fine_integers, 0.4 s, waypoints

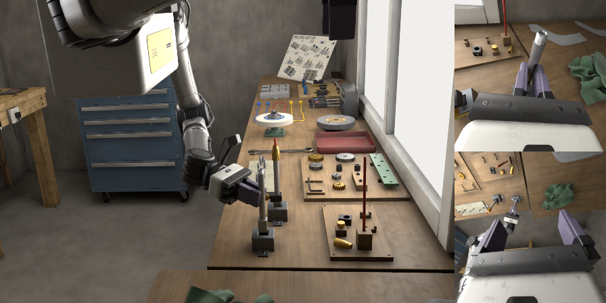R 424 -146 488, 0 0 -100, 0 -100 0, 94. L 271 -9 125, 84 -49 -23, -50 -87 1, 13. Camera 327 -931 555, -12 94 -33, 99 10 -7
42426,-14622,48802,-31412,17,-10,9400,27082,-875,12531,21643,-5719,17057,1270

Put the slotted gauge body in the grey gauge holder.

42438,-14602,48870,-31412,20,-11,9400,27082,-875,11531,21687,-5724,17086,676
